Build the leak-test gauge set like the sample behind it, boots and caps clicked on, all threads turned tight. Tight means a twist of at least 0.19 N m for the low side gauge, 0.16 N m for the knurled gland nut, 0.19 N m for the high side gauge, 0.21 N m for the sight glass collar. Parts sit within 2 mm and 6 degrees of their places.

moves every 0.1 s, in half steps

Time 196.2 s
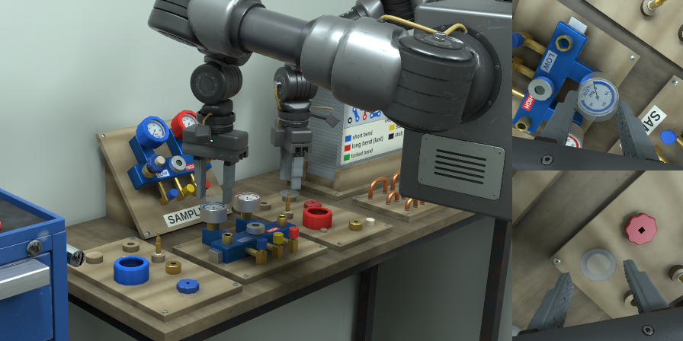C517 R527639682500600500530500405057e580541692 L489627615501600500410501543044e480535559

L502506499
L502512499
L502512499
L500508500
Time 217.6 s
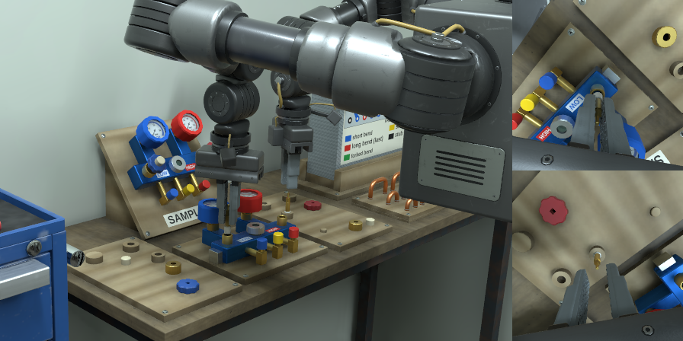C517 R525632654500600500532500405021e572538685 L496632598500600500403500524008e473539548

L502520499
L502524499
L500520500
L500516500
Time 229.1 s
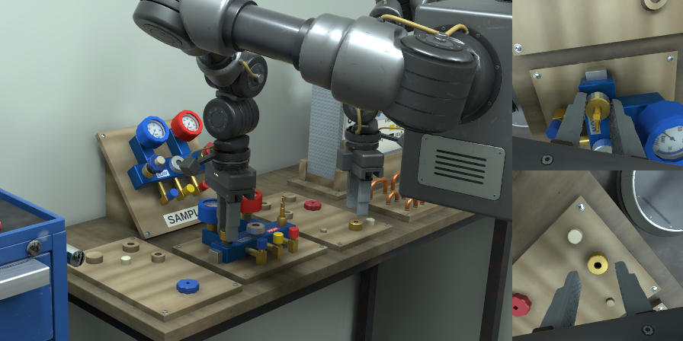C517 R558639642500600500529500404039e579543691 L496639598500600500467500594026e476533552

L502502499500618500500
L502502499500616500500
L502502499500618500500e501498502
L502502499500618500500
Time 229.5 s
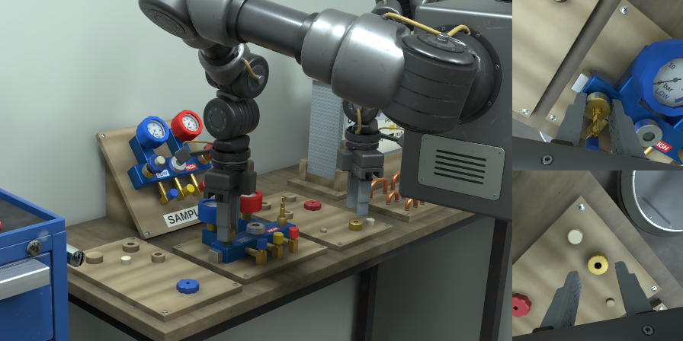C517 R558639642500600500529500404039e579543691 L496639598500600500548500588026e478530554

L502502499500616500500e495508496
L502502499500618500500
L502502499500618500500e500500500
L502502499500618500500e500502500
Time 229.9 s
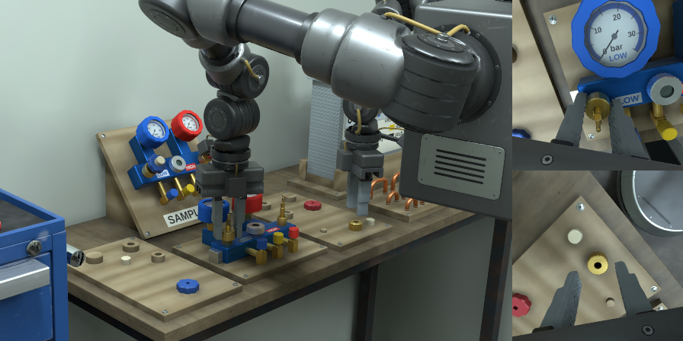C517 R558639642500600500529500404039e579543691 L496639598500600500597500523026e478530554

L502502499500618500500
L502502499500616500500e499502498
L502502499500618500500
L502502499500618500500e495508496
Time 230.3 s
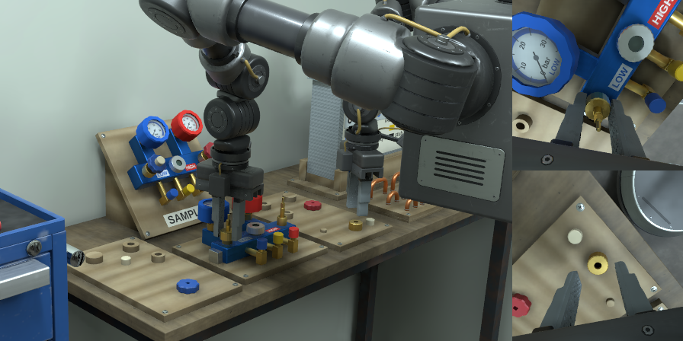C517 R558639642500600500529500404039e579543691 L496639598500600500582500443026e478529554

L502502499500618500500
L502502499500618500500e496508498
L502502499500618500500
L502502499500608500500
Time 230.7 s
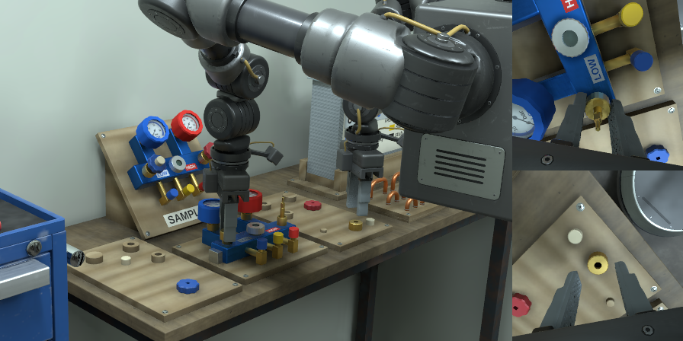C517 R558639642500600500529500404039e579543691 L496639598500600500513500401026e478530554

L502502499500570500500
L502502499500530500500
hold
hold
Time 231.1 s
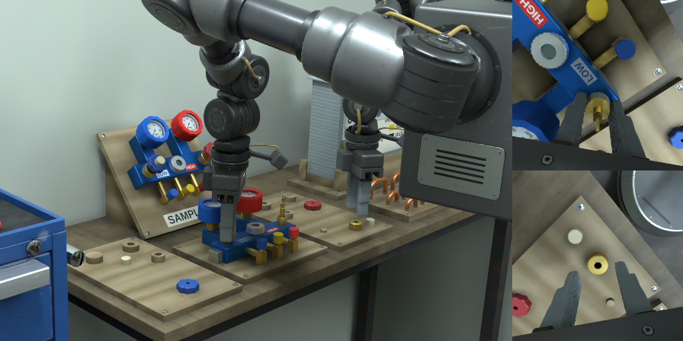C517 R558639642500600500529500404039e579543691 L496639598500600500491500400026e479528555

L502502499499498498510
L502502499499498498507
hold
hold
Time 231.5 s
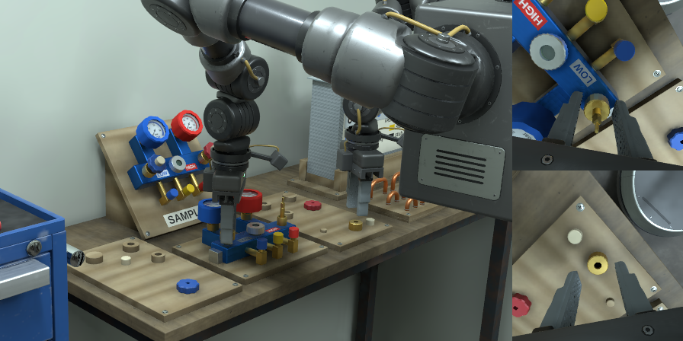C517 R558639642500600500529500404039e579543691 L496639598501600500491500400033e479528555

L500500500500492500500
L500498500500456500500
L500498500500416500500
L500500500500392500500
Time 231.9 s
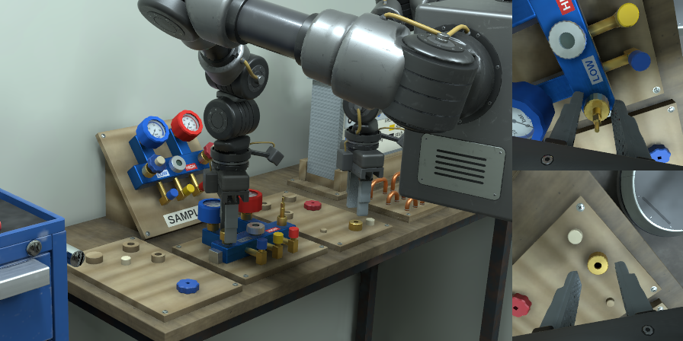C517 R558639642500600500529500404039e579543691 L496639598501600500530500405033e477530554

L500500500500388500500
L500500500500388500500
L500500500500390500500
L500500500500390500500
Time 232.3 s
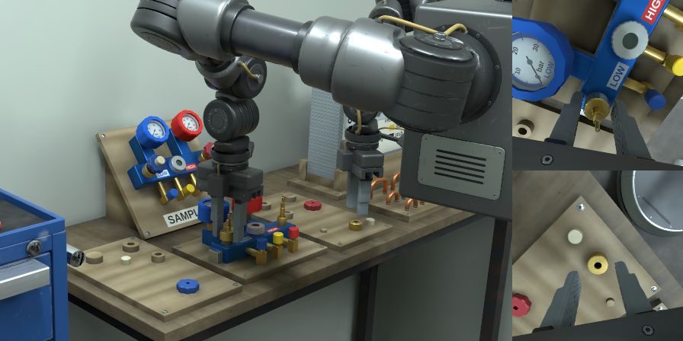C517 R558639642500600500529500404039e579543691 L496639598501600500589499455033e475535551

L500500500500390500500
L500500500498390501500e495516496
L500500500498390501500
L501500502500390500500
